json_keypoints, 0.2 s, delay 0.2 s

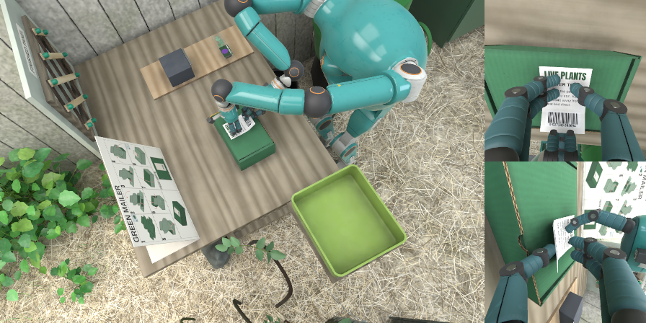R 514 -50 118, 86 -2 -51, 51 -3 86, 20, tips 0 -22 146, 12 15 147, -12 15 147. L 587 -55 100, 1 3 -100, -7 -100 -3, 14, tips 0 16 145, 12 -15 147, -12 -16 147. Base. Camera 789 568 1254, -12 -38 -92, -84 53 -11
{"right": {"points": [410.2, -46.8, 178.7, 503.6, -49.0, 100.8, 523.8, -50.2, 135.2], "thumb": [0.0, -21.7, 145.9], "index": [11.5, 15.4, 146.7], "middle": [-11.5, 15.3, 146.8]}, "left": {"points": [585.3, -58.3, 219.8, 585.4, -71.7, 99.3, 587.6, -38.1, 100.3], "thumb": [0.0, 15.5, 145.0], "index": [11.5, -14.9, 146.6], "middle": [-11.5, -15.5, 147.0]}, "base": [0.0, 0.0, 0.000]}

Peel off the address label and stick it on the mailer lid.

{"right": {"points": [401.9, -46.7, 180.7, 498.6, -49.1, 108.4, 512.0, -49.9, 131.2], "thumb": [0.0, -18.3, 145.2], "index": [11.5, 15.5, 146.6], "middle": [-11.5, 15.5, 147.0]}, "left": {"points": [586.2, -58.1, 210.8, 585.9, -72.6, 90.2, 588.4, -35.8, 91.5], "thumb": [0.0, 18.5, 146.0], "index": [11.5, -15.2, 147.2], "middle": [-11.5, -15.4, 147.0]}, "base": [0.0, -0.1, 0.000]}
